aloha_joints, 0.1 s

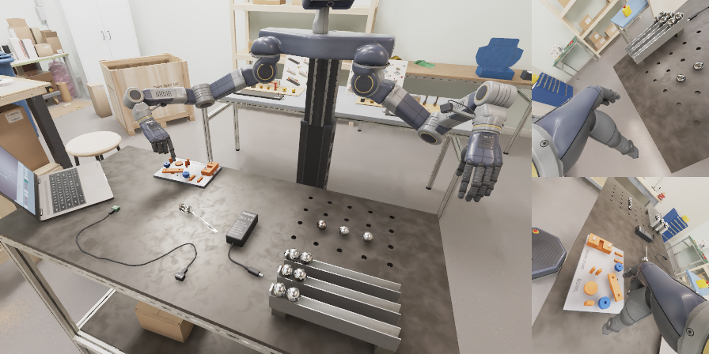R joints 63 69 -55 47 88 -103 -95, 478 -468 83, 1 0 -100, 25 97 0, 70, tips 15 -11 123, 15 104 124, 7 44 74, -10 40 66, -22 39 60. L joints 83 66 -44 85 66 -93 -17, 431 533 205, 0 0 -100, -100 0 0, 96, tips 15 12 123, 21 -106 124, 4 -106 125, -13 -107 122, -28 -104 102. Torso joints 685. Base. Camera 1225 306 645, -76 -34 -56, -41 91 1
[1.454, 1.146, -0.766, 1.480, 1.160, -1.625, -0.300, 1.00, 0.015, 0.012, 0.123, 0.021, -0.106, 0.124, 0.004, -0.106, 0.125, -0.013, -0.107, 0.122, -0.028, -0.104, 0.102, 1.107, 1.200, -0.958, 0.812, 1.535, -1.802, -1.659, 0.73, 0.015, -0.011, 0.123, 0.015, 0.104, 0.124, 0.007, 0.044, 0.074, -0.010, 0.040, 0.066, -0.022, 0.039, 0.060, 0.685, 0.000, 0.000, 0.000]

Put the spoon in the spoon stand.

[1.453, 1.149, -0.764, 1.478, 1.161, -1.627, -0.300, 1.00, 0.015, 0.012, 0.123, 0.021, -0.106, 0.124, 0.004, -0.106, 0.125, -0.013, -0.107, 0.122, -0.028, -0.104, 0.102, 1.138, 1.128, -0.979, 1.025, 1.505, -1.638, -1.364, 0.49, 0.015, 0.005, 0.122, 0.015, 0.086, 0.120, 0.007, 0.044, 0.074, -0.010, 0.040, 0.066, -0.021, 0.039, 0.060, 0.684, 0.000, 0.000, 0.000]
